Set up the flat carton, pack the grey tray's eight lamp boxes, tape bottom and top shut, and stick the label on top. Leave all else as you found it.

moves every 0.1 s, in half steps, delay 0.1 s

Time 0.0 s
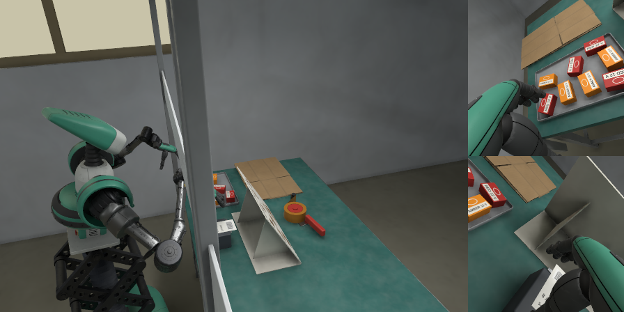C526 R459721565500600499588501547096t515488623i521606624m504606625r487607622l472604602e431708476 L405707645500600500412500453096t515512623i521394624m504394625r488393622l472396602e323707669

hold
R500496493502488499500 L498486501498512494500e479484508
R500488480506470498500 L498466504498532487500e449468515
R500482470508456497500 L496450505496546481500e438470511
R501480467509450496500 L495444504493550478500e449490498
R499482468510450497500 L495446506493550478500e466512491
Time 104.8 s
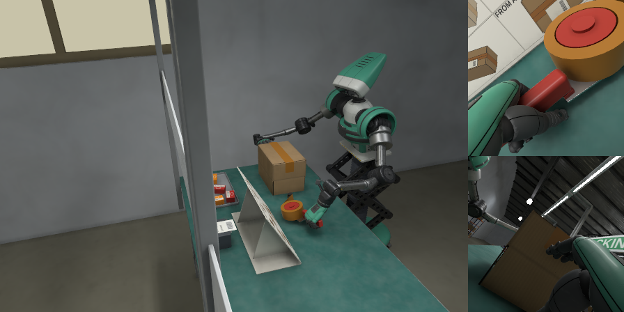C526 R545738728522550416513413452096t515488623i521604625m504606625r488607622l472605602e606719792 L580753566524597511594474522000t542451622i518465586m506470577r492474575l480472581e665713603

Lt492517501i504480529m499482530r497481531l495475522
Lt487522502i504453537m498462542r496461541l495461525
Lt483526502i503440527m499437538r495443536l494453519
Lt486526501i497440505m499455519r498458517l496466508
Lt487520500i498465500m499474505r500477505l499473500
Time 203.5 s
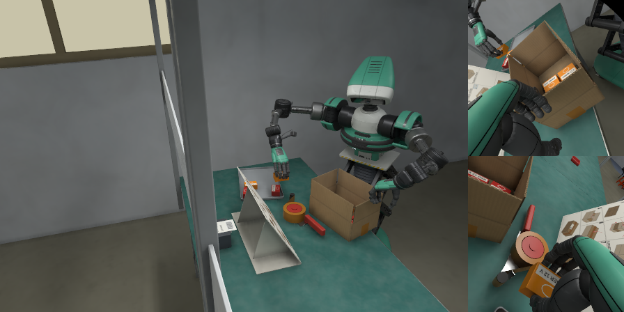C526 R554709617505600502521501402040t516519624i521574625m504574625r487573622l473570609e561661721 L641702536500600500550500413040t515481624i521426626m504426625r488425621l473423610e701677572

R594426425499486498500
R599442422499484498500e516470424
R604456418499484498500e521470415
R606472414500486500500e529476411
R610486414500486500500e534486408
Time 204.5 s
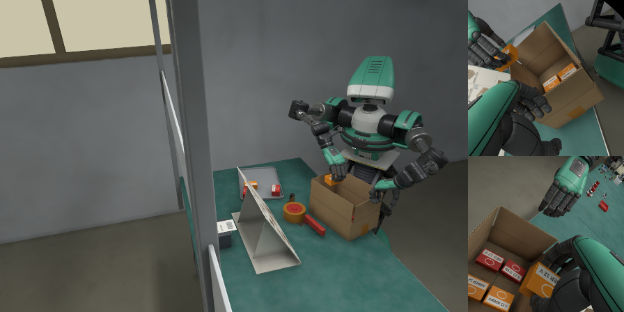C526 R608695574505600503546500411040t516519624i521574625m504574625r487573622l473570609e581652676 L641702536500600500550500413040t515481624i521426626m504426625r488425621l473423610e701677572

R575580440499490498500e550544433
R541614465498494501500e525556459
R517630485e504562482
R500638497497500500500e494568495
R498636501e496568495
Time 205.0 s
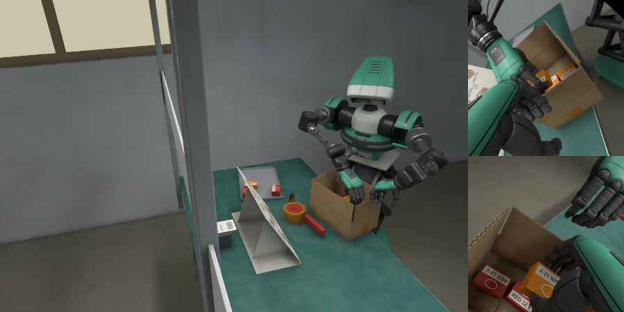C526 R619723565505600503550500413040t516519624i521574625m504574625r487573622l473570609e587666665 L641702536500600500550500413040t515481624i521426626m504426625r488425621l473423610e701677572

R497612502t499514498e500556497
R498580501
R500542500
hold
hold
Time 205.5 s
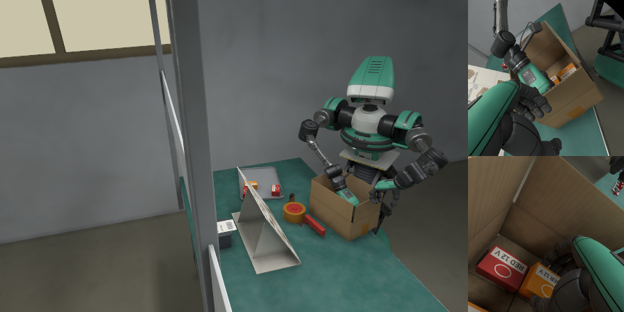C526 R619741566505600503550500413040t515518624i521573625m504573625r487572622l473570609e588675664 L641702536500600500550500413040t515481624i521426626m504426625r488425621l473423610e701677572

hold
Rt499511498i500494499r501499500
Rt500504500i500498500m500499500r500499500
Rt500499500i500501500m500501500r500501500l500501500
Rt500499500i500501500m500502500l500502500
Rt500498500i500502500m500502500r500502500l500503500
Rt500498500i500502500m500503500r500503500l500503500
Rt500495500i500506500m500506500r500507500l500507500
Rt500495500i500506500m500506500r500508500l501509500
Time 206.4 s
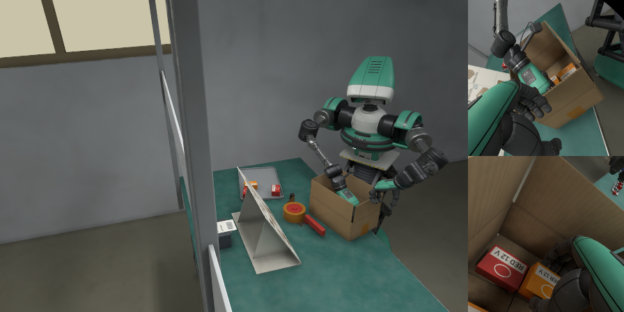C526 R619741566505600503550500413046t515515625i521576625m504577625r487576622l473573610e588675665 L641702536500600500550500413040t515481624i521426626m504426625r488425621l473423610e701677572

Rt500497500l501508500
Rl500507500
Ri500501500
hold
R500498500
R500488500
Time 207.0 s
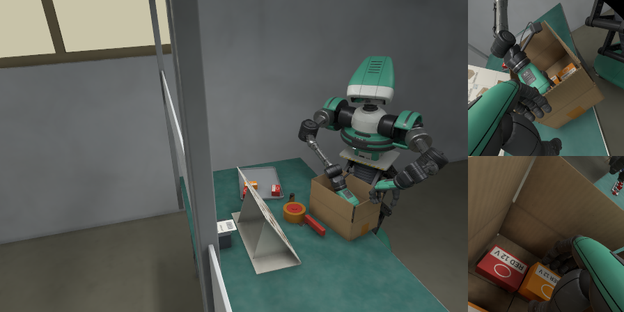C526 R619741566505600503550500413056t515511625i521582625m504582625r487583622l473585610e588675665 L641702536500600500550500413040t515481624i521426626m504426625r488425621l473423610e701677572

R500472500
R498438501
R500408503e493448508
R501382502e498436507
R500370503501502502500e502436506
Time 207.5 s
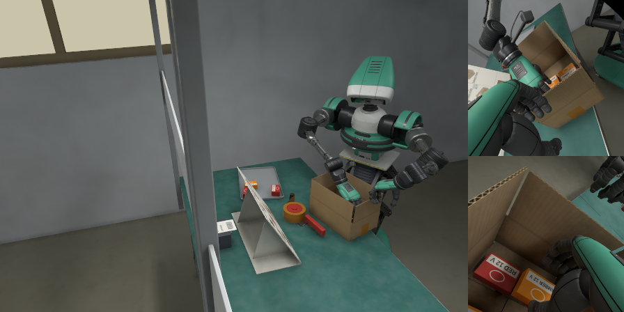C526 R619726566505600502550500413056t515511625i521582625m504582625r487583622l473585610e587666666 L641702536500600500550500413040t515481624i521426626m504426625r488425621l473423610e701677572

R492366509501508502500e500432513
R480374520502516499500e490430527
R461402541500532497500
R444436559500546497500
R433468567500554497500
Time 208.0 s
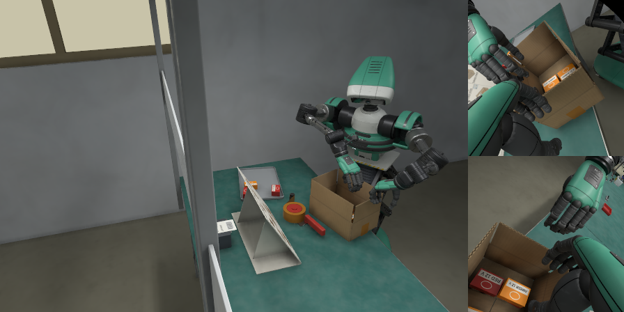C526 R613697571505600502535500406056t515511625i521582625m504582625r487583622l473585610e581648677 L641702536500600500550500413040t515481624i521426626m504426625r488425621l473423610e701677572

R433490567502556499500e470440584
R434502566502556499500e481444579
R434502566502556499500e490446574
R434504566502556499500
R434502566500558497500
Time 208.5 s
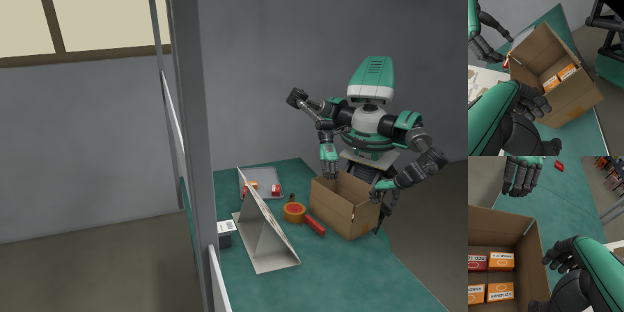C526 R596695588507600498486499401056t515511625i521582625m504582625r487583622l473585610e576635697 L641702536500600500550500413040t515481624i521426626m504426625r488425621l473423610e701677572

R434506566500558497500
R434510566500556500500
R436514565500556500500
R438518564502556499500e493500540
R438524561502556499500e482518533
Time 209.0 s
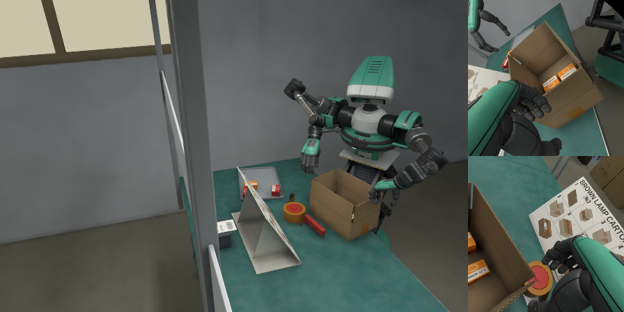C526 R581697603507600494444499417056t515511625i521582625m504582625r487583622l473585610e575630709 L641702536500600500550500413040t515481624i521426626m504426625r488425621l473423610e701677572

R440532560500556500500e479526528
R441536558500558500500e477532522
R443542557500558500500e481530514
R444544556500556500500e481532511
R444548556500556500500e480536510
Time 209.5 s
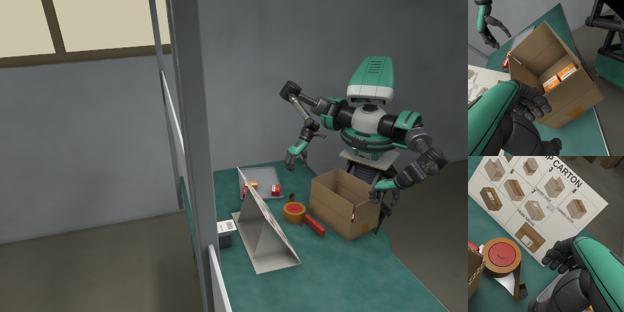C526 R565705619505599490411500455056t515511625i521582625m504582625r487583622l473585610e570636717 L641702536500600500550500413040t515481624i521426626m504426625r488425621l473423610e701677572

R443550557500558500500e477546509
R443556557500556500500e479546508
R441572558500552500500e479552508
R441590558500544500500e479562508
R451610551500528500500e477574512
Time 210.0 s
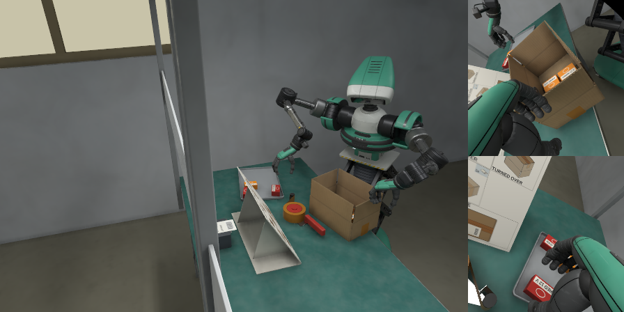C526 R549722635499599488400500507056t515511625i521582625m504582625r487583622l473585610e564651720 L641702536500600500550500413040t515481624i521426626m504426625r488425621l473423610e701677572

R461612539500512500500e482576513
R478574521
R493530508
hold
hold
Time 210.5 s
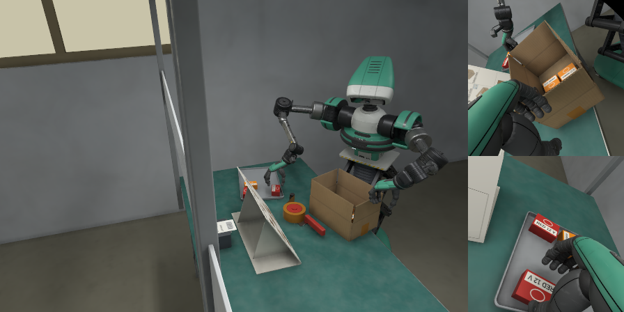C526 R542740641498599488401500515056t515511625i521582625m504582625r487583622l473585610e561661722 L641702536500600500550500413040t515481624i521426626m504426625r488425621l473423610e701677572

hold
hold
R501534504t500505500i500495500m500495500r500495500l500497500
R502562506500498500500
R502552506t500505500i500495500m500495500r500495500l500497500e496534498
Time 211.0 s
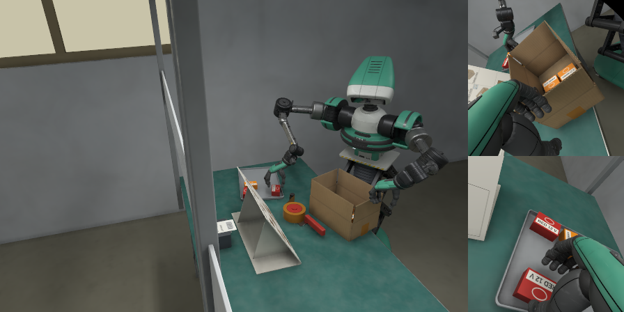C526 R542747642498599488401500515049t515514625i521579625m504578625r487579622l473583610e561664721 L641702536500600500550500413040t515481624i521426626m504426625r488425621l473423610e701677572

R500518503t500504500i500495500m500495500r500495500l500497500e498524507
Rt500504500i500495500m500495500r500495500
Rt500504500i500495500m500495500r500495500l500497500
Rt500501500i500499500m501500500r500495500l500496500
R502500499t500507499i500498500m501500500l500492500
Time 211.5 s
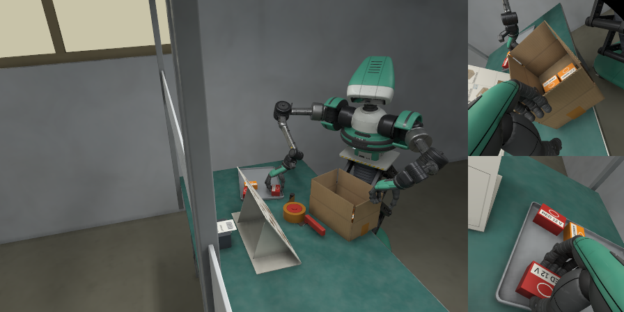C526 R542749642498599488401500514042t515516625i521574626m504573625r487573622l473578610e560667722 L641702536500600500550500413040t515481624i521426626m504426625r488425621l473423610e701677572

Rt500513498i500496499m500499499r500498500
Rt500516497i499493499m500497499r500498499
R503492498
R516450488t500515497i500491498m500495499l500498500
R532404476500496500500
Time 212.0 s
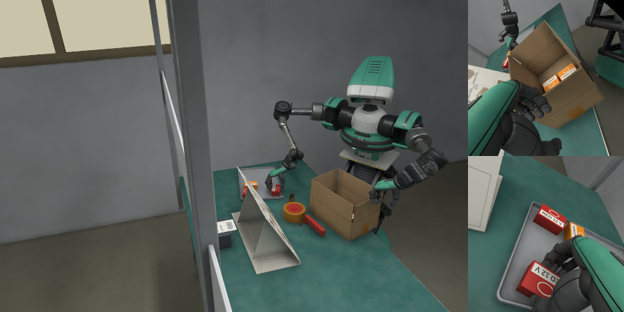C526 R543746641498599488401500514040t516519624i521574626m504574625r487573622l472572610e561666722 L641702536500600500550500413040t515481624i521426626m504426625r488425621l473423610e701677572

R549384466500484500500e506456498
R559390459500470500500e508452494
R564406452500456500500
R565420450502450499500
R565432450502446499500
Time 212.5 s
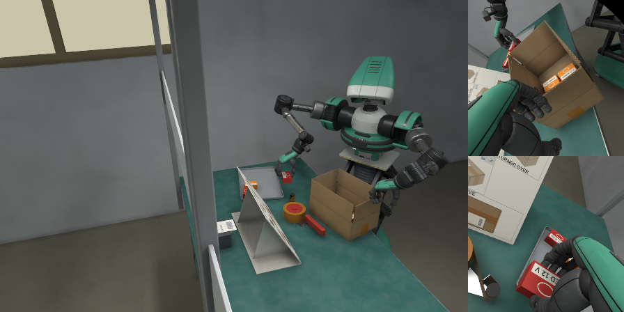C526 R557722632501599488400500491040t516518624i521573625m504573625r487573622l472571610e562657722 L641702536500600500550500413040t515481624i521426626m504426625r488425621l473423610e701677572

R565434450500444500500e508470491
R565436450500444500500
R568436450500444500500
R568442450500446500500
R566448448499446498500
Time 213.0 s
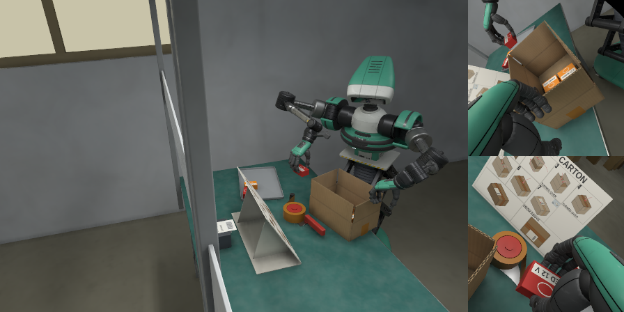C526 R576704617506599491420500441040t516518624i521573625m504573625r487573622l472571610e564649718 L641702536500600500550500413040t515481624i521426626m504426625r488425621l473423610e701677572

R568458447499446498500
R570466446499444498500e508488467
R573474444500444500500
R574480443499446498500
R576488441499446498500
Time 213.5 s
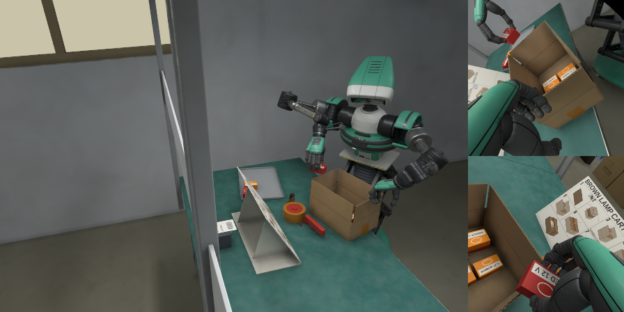C526 R594696603511599496457501410040t516518624i521573625m504573625r487573622l472571610e566647707 L641702536500600500550500413040t515481624i521426626m504426625r488425621l473423610e701677572

R576494441499446498500t499515497r501498500
R576496441499446498500e517512435
R577496443499446498500e522514432
R578496440498444501500e529520424
R578500440500444500500e533528421
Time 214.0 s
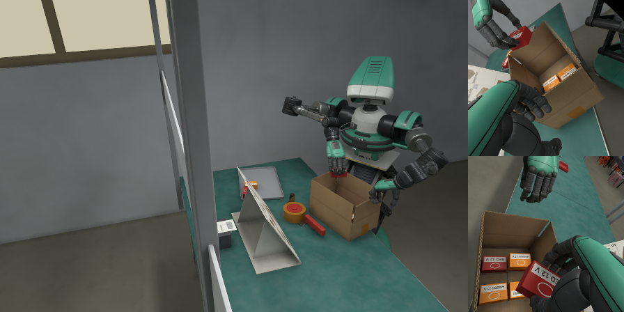C526 R614694588512599501505501400040t515518624i521573625m504573625r488573622l472571610e572651689 L641702536500600500550500413040t515481624i521426626m504426625r488425621l473423610e701677572

R578506440499446498500e539532421
R576522444499448498500
R566558451499454498500
R552588459499462498500
R529616476498478501500e521564467
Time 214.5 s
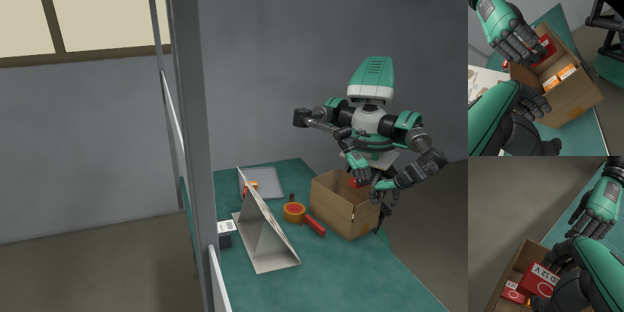C526 R631702576511599506544501410040t515518624i521573625m504573625r488573622l472571610e581659673 L641702536500600500550500413040t515481624i521426626m504426625r488425621l473423610e701677572

R513626490498492501500e506558488
R500630500e499558498
R500626503e500560500
R498602501e503548500
R500574500e504536499
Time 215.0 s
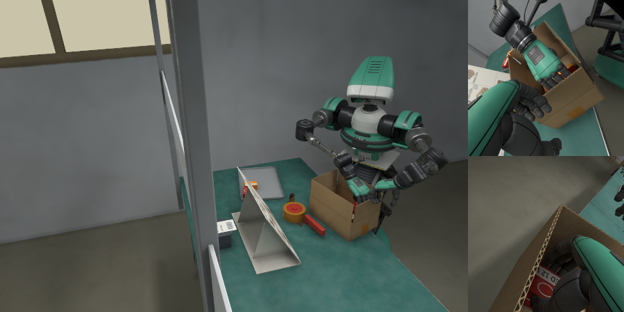C526 R633736574510599507550501413040t515518624i521573625m504573625r488573622l472571610e584678668 L641702536500600500550500413040t515481624i521426626m504426625r488425621l473423610e701677572

R500538500e503518500
hold
hold
hold
Rt500511498i500494499m500497499
Rt500504500i500498500m500499500r500499500
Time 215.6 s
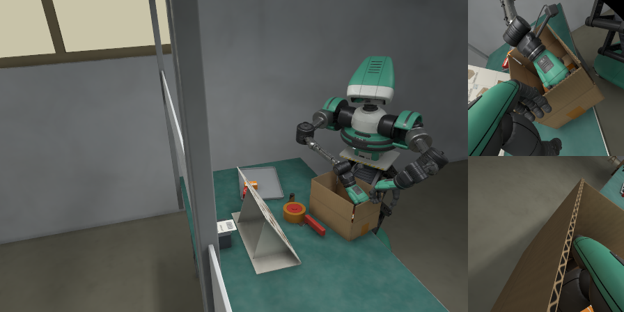C526 R633741574510599506550500413040t515518624i521573625m504573625r488573622l473570610e585680668 L641702536500600500550500413040t515481624i521426626m504426625r488425621l473423610e701677572

Rt500499500i500501500m500501500r500501500l500501500
Rt500499500i500501500r500502500l500502500
Rt500499500i500502500m500502500r500503500l500503500
Rt500498500i500503500m500503500r500503500l500503500
Rt500495500i500506500m500506500r500507500l500506500
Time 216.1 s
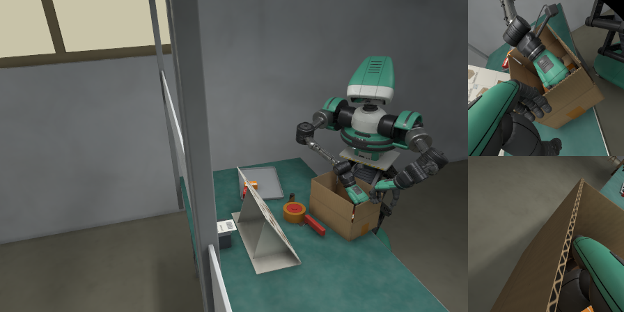C526 R633741574510599506550500413045t515515624i521576625m504576625r488576622l473573610e584680668 L641702536500600500550500413040t515481624i521426626m504426625r488425621l473423610e701677572

Rt500495500i500506500m500507500r500507500l500512499
Rt500497500i500505500m500505500
hold
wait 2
R500498500
R500488500
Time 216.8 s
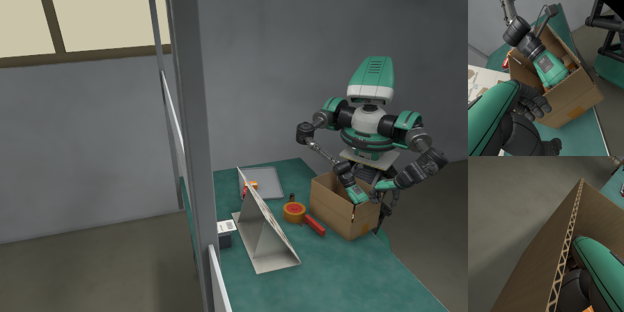C526 R633741574510599506550500413056t515511624i521582625m504582625r488583622l473585609e584680668 L641702536500600500550500413040t515481624i521426626m504426625r488425621l473423610e701677572

R501470502
R500436503
R498406501e494454502
R500380500e497440502
R498370501e501434502
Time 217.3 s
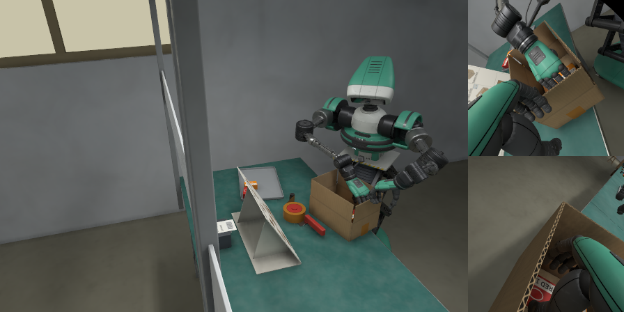C526 R633729574510599506550500413056t515511624i521582625m504582625r488583622l473585609e583675668 L641702536500600500550500413040t515481624i521426626m504426625r488425621l473423610e701677572

R488366507500506500500
R472374516500514500500
R441402531500532500500
R413436544501546502500e456448568
R396470552501554502500e450456584
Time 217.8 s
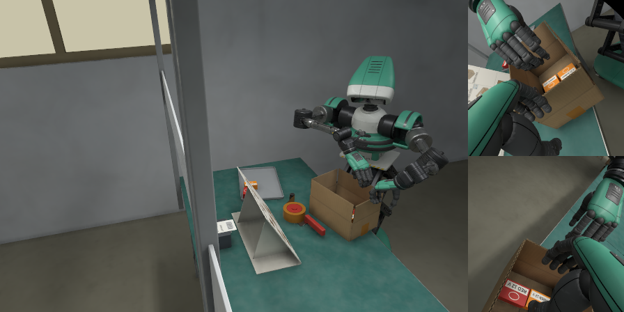C526 R625696578511599504535500406056t515511624i521582625m504582625r488583622l473585609e577657678 L641702536500600500550500413040t515481624i521426626m504426625r488425621l473423610e701677572

R393492554501556502500e456466585
R393504554501556502500e464476579
R395502553501556502500e471478576
R395504553501558502500
R395504553502558503500
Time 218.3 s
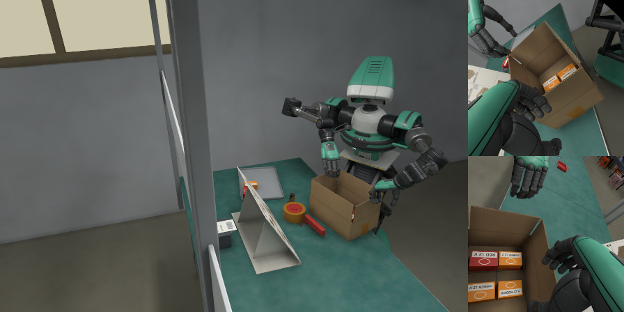C526 R597695591510599499486500401056t515511624i521582625m504582625r488583622l473585609e568650699 L641702536500600500550500413040t515481624i521426626m504426625r488425621l473423610e701677572

R394506551502556503500
R394508551502556503500e491490552
R392514552501556502500e493494548
R395520553501556502500e494498542
R393532554502558503500
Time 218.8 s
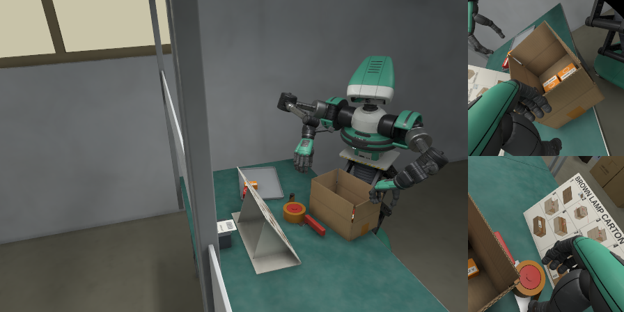C526 R570697605508600495440500420056t515511624i521582625m504582625r488583622l473585609e565649712 L641702536500600500550500413040t515481624i521426626m504426625r488425621l473423610e701677572

R390532554502558503500
R390544554503558500500
R389546552503556500500e494516509
R389550552504556502500e496512505
R390548554502556503500e496514498
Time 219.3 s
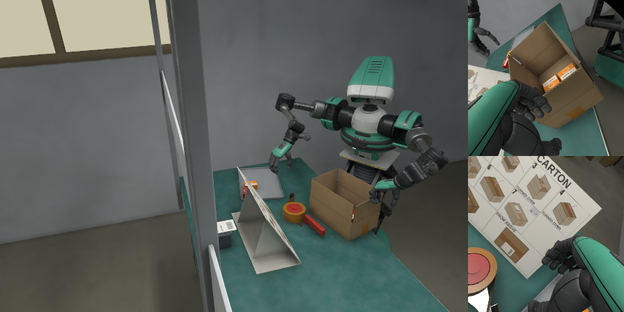C526 R541708618504600494408501460056t515511624i521582625m504582625r488583622l473585609e563653717 L641702536500600500550500413040t515481624i521426626m504426625r488425621l473423610e701677572

R392550552502556503500e494520492
R392554552501554502500e495526486
R400570549503546500500e496528481
R409586545501534502500
R423602537501518502500
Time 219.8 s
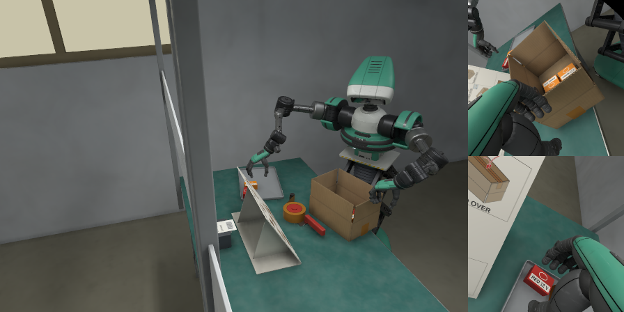C526 R514723632501600495400501505056t515511624i521582625m504582625r488583622l473585609e562660714 L641702536500600500550500413040t515481624i521426626m504426625r488425621l473423610e702677572

R438608531
R465572516
R488528504
R500500497498500501500
hold
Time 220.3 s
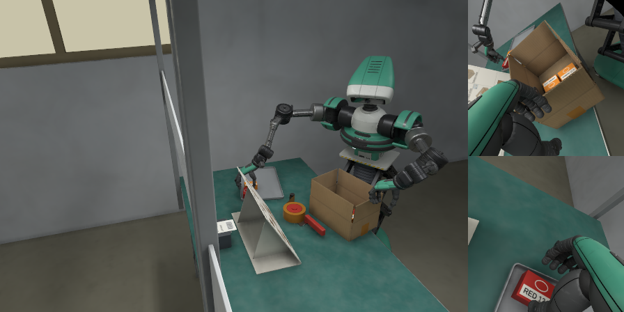C526 R503740637500600495401500510056t515511624i521582625m504582625r488583622l473585609e561667713 L640702536500600500550500413040t515481624i521426626m504426625r488425621l473423610e701677572

R502506499t500505500i500497500m500497500r500497500l500495501
R503536500t500507500i500495500m500495500r500495500l500493501
R504562502500502500500e500520483
R504550502t500505500i500495500m500495500r500495500l500496500
R500518500t500504500i500495500m500495500r500494500l499497500
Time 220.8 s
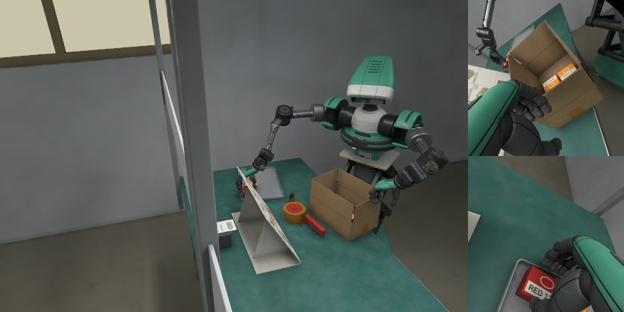C526 R503747637500600495401500511046t515517624i521578625m504578625r488578622l473579610e561670711 L641702536500600500550500413040t515481624i521426626m504426625r488425621l473423610e701677572

Rt500498500i500495500m500495500l499497500
R501500502t500502500i500499500m500500499r500495500l500496500
Rt500509499i499498500r500499499
Rt501516497i499497499m500500499r500498499
Rt501516497i500495499m500497500r500497499
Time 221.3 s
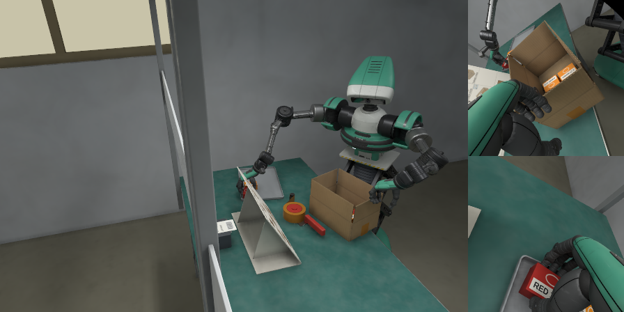C526 R504749637500600495401500511042t515518625i521575626m504575624r487574622l473574610e561670710 L641702536500600500550500413040t515481624i521426626m504426625r488425621l473423610e701677572

Ri500492499m500495500r500497500l500498500
R504492499t500513498i500491499
R522452489t499513498
R545410477500498500500r500496499
R565388467500488500500t499514497
